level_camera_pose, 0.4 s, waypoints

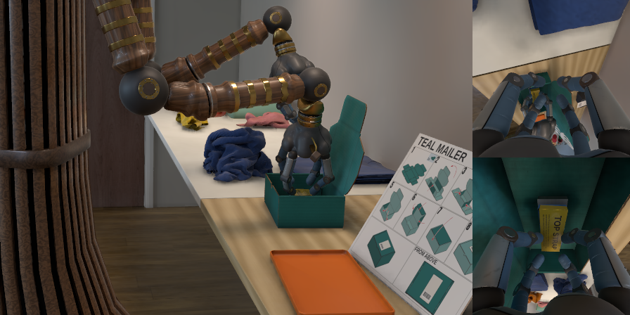R 185 450 1847, -2 95 30, -77 -21 60, 52, tips 0 -36 176, 37 4 177, 0 36 177, -36 0 177. L 200 301 2056, 29 93 -23, 66 -2 75, 40, tips 0 30 179, 30 0 178, 0 -30 178, -29 0 179. Base. Camera 1323, 1 20 98, 100 -3 0
R546612712498595530423479560052t500500500i500500500m500500500r500500500 L550575764529593477566498575040t500500500i500500500m500500500r500500500 B500500500

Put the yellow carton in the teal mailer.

R546611712497595531423479560079t500485503i513495502m500511502r488500502 Lr499500499
